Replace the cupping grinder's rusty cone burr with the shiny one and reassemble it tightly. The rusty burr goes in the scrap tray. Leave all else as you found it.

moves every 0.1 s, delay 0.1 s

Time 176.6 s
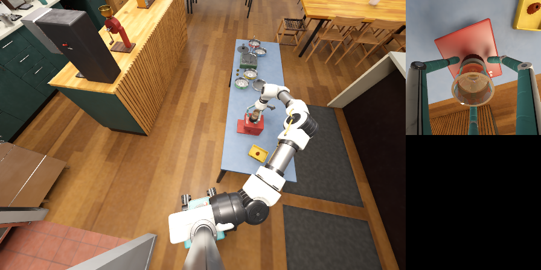C563 R601733404500600500419500441072t500458699i537522700m464521699e601627319

R499498498500428500500
R499498498500427500500
R499498498500427500500e507516501
R499499498500427500500
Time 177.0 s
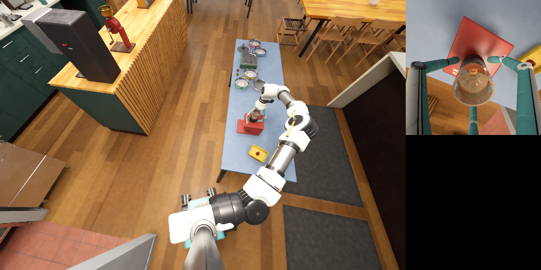C563 R601733404500600500488500401072t500458699i537522700m464521699e603630318

R499498499500428500500
R500498498500428500500
R499498498500428500500
R499499498500427500500
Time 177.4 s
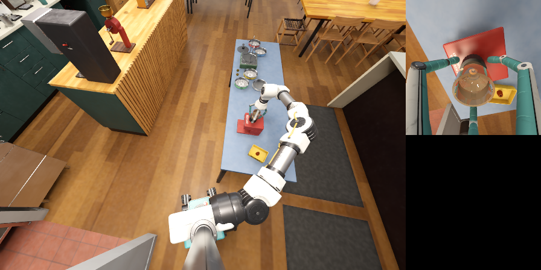C563 R601733404500600500564500424072t500458699i537522700m464521699e605633318

R499498498500427500500
R499498498500428500500
R499498498500428500500e499506504
R499499498499428500500e495502505
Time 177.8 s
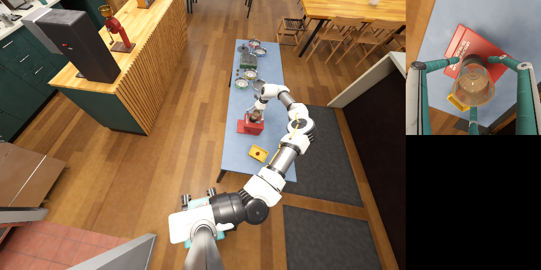C563 R601733404500600500600500495072t500458699i537522700m464521699e606634317

R499498499499430500500
R498498499500442500500
R499498498500457501500
R499499498500475501500
